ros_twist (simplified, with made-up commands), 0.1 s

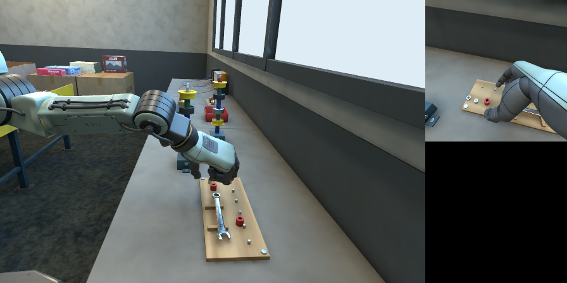R 739 -83 69, 8 46 -88, 98 -18 0, 45, tips 19 12 149, 19 100 150, 8 52 89, -13 48 80. Camera 621 -691 394, 16 92 -35, 99 -16 5

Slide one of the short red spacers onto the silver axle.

twist: {linear: {x: 0.004, y: 0.021, z: -0.040}, angular: {x: 0.00, y: 0.00, z: 0.00}}
gripper: {position: 0.045}
thumb: {thumb_x: 0.000, thumb_y: 0.011, thumb_z: 0.000}
index: {index_x: 0.000, index_y: -0.010, index_z: 0.000}
middle: {middle_x: 0.000, middle_y: 0.000, middle_z: 0.000}
ring: {ring_x: 0.000, ring_y: 0.000, ring_z: 0.000}
